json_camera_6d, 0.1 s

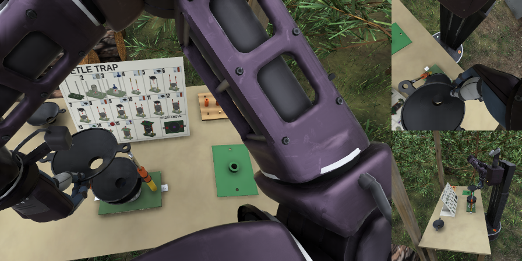R -212 90 327, -13 -13 98, 16 97 15, 0, tips 13 36 105, 20 44 105, 5 44 105, -8 36 47, -18 35 43. Base. Camera 632, 0 -55 -84
{"arm": {"position": [-0.212, 0.090, 0.327], "rotation": [0.977, -0.182, 0.108, 0.164, 0.974, 0.153], "gripper": 0.000, "thumb": [0.013, 0.036, 0.105], "index": [0.020, 0.044, 0.105], "middle": [0.005, 0.044, 0.105], "ring": [-0.008, 0.036, 0.047], "little": [-0.018, 0.035, 0.043]}, "base": [0.000, 0.000, 0.000]}

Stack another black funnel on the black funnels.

{"arm": {"position": [-0.210, 0.093, 0.330], "rotation": [0.977, -0.182, 0.108, 0.164, 0.975, 0.153], "gripper": 0.000, "thumb": [0.018, 0.077, 0.076], "index": [0.014, 0.023, 0.091], "middle": [0.003, 0.024, 0.092], "ring": [-0.008, 0.036, 0.047], "little": [-0.018, 0.034, 0.044]}, "base": [0.000, 0.000, 0.000]}
